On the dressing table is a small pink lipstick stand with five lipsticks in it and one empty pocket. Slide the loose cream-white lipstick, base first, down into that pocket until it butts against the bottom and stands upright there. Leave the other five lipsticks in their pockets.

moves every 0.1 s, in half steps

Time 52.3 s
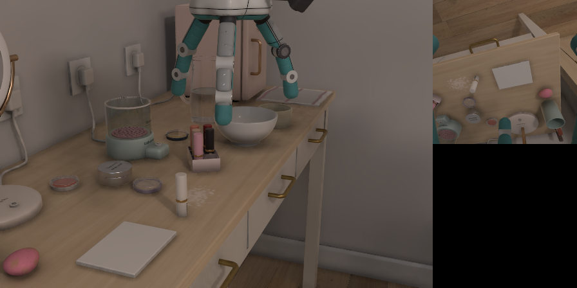C519 R506533404500600500408500461142t500418647i571541647m429541647e532471403

hold
R494500511t500504500i497498500m503498500
R486500527t500507500i494497500m506497500
R475500552t500510500i492495500m508495500
R463500573500498500500t500510500i491495500m509495500
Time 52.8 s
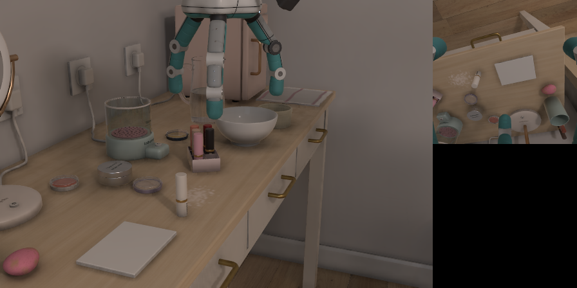C519 R503533411500600500408500461129t500428647i563536647m437536647e529471407

R456500588t500508500i491495500m509495500
R452500595500498500500t500506500i491495500m509495500
R452500595t500505500i491495500m509495500
R451500596500498500500t500506500i491495500m509495500
R452500595t500507500i491495500m509495500
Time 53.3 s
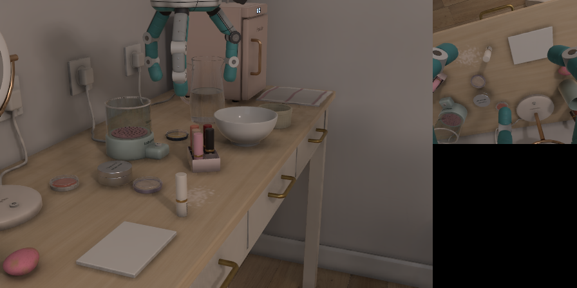C519 R491533435500600499409500459101t500438647i549528647m451528647e517471427

R453500593502498501500t500507500i491494500m509495500
R461500579502498501500t500508500i490494500m509494500
R470500561t500508500i490494500m510494500
R481500535t500508500i490495500m510494500
R492500516t500508500i490495500m510494500
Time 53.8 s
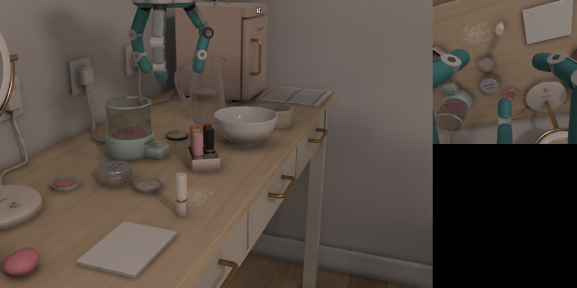C519 R483533450500600500409500458070t500451647i535520647m465520647e508471443

Rt500508500i490494500m510494500
Rt500509499i490494499m510494499
Rt500510499i495497499m505497499
Rt500511500i495497500m505497500
Rt500511500
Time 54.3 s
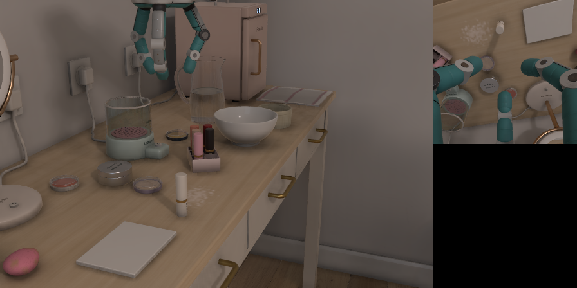C519 R483533450500600500409500458044t500466647i524514647m476514647e508471443

Rt500502500i498499500m502499500
Rt500508497i488493495m512493495
Rt500501500i499500500m501500500
R500504500t500503501i502501501
R500516500t500502502m495503502e500516500
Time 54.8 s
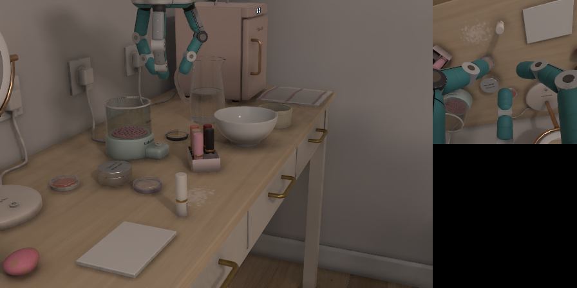C519 R483533450500600500409500458035t500472646i521512646m479512646e508471443

R500530500t500506498i493496497m507496497e500530500
R500546500t500501500i501501500m499501500e500542500
R500556500e500548500
R502562501e500550500
R502560501e500548500
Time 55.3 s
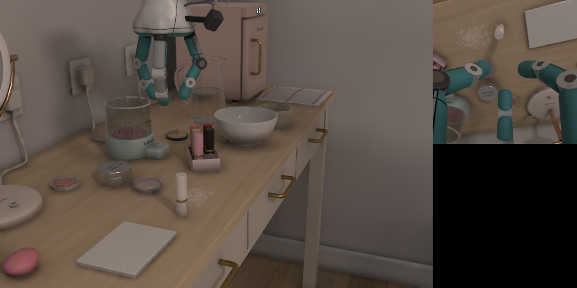C519 R483544450500600500409500458035t500474647i522513646m478513646e508481443

R500562500e500548500
R500562500e500548500
R500562500e500548500
R500560500e500548500
R500560500e500548500
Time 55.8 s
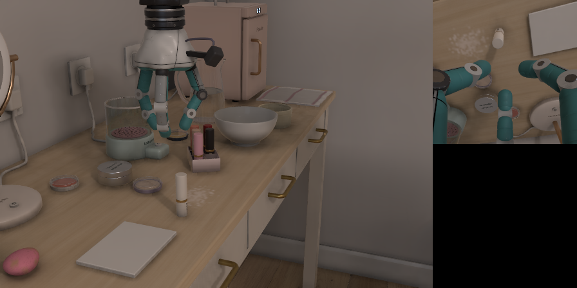C519 R483557450500600500409500458035t500474647i522513646m478513646e508494443

R500562500e500548500
R500556500e500548500
R500546500e500546500
R500530500e500530500
hold
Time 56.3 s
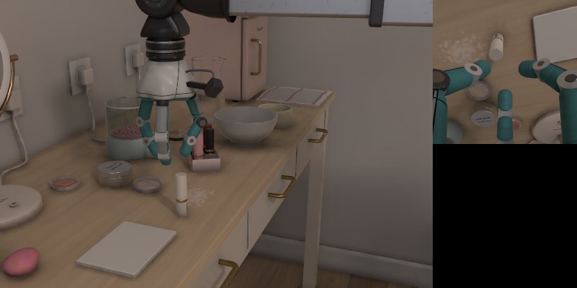C519 R483567450500600500409500458035t500474647i522513646m478513646e507505443

hold
hold
hold
R518500505
R532500508
R528498506
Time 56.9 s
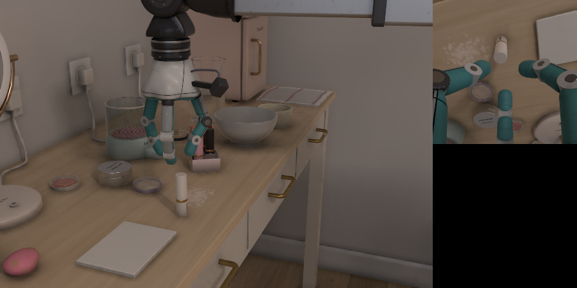C519 R486567451500600500409500458035t500474647i522513646m478513646e510505444

hold
R500500500
hold
hold
R500506500
R500518500e499520502
